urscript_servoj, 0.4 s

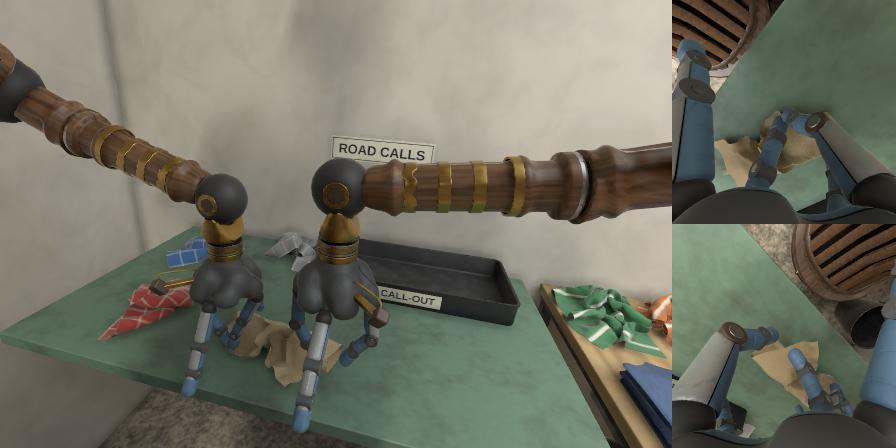R joints 46 65 -124 130 48 -83 3, 387 -96 84, 0 0 -100, -1 100 0, 26, tips 0 -23 179, 146 0 157, 0 22 179, -146 0 158. L joints 44 68 -128 122 49 -73 2, 416 110 33, 0 0 -100, 0 100 0, 0, tips 0 10 181, 125 0 173, 2 -4 181, -116 0 177. Torso joints 479. Base. Camera -42 -196 485, 90 22 -36, 26 -96 6
servoj([0.8091, 1.1298, -2.1681, 2.2616, 0.8459, -1.4542, 0.0604]) # right
rq_move(221) # right
set_thumb([0.000, -0.023, 0.179]) # right
set_index([0.146, 0.000, 0.157]) # right
set_middle([0.000, 0.022, 0.179]) # right
set_ring([-0.146, 0.000, 0.158]) # right
servoj([0.7700, 1.1794, -2.2414, 2.1236, 0.8560, -1.2767, 0.0345]) # left
rq_move(255) # left
set_thumb([0.000, 0.010, 0.181]) # left
set_index([0.125, 0.000, 0.173]) # left
set_middle([0.002, -0.004, 0.181]) # left
set_ring([-0.116, 0.000, 0.177]) # left
set_torso([0.479])
set_base([0.000, 0.000, 0.0000])

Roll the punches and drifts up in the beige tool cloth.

servoj([0.7409, 1.0839, -2.1453, 2.2259, 0.8330, -1.4770, 0.0925]) # right
set_middle([0.000, 0.023, 0.179]) # right
servoj([0.8085, 1.2032, -2.2574, 2.1533, 0.8555, -1.2698, 0.0233]) # left
set_thumb([0.000, -0.006, 0.172]) # left
set_index([0.129, 0.000, 0.170]) # left
set_middle([0.000, 0.015, 0.170]) # left
set_base([0.000, 0.000, 0.0004])
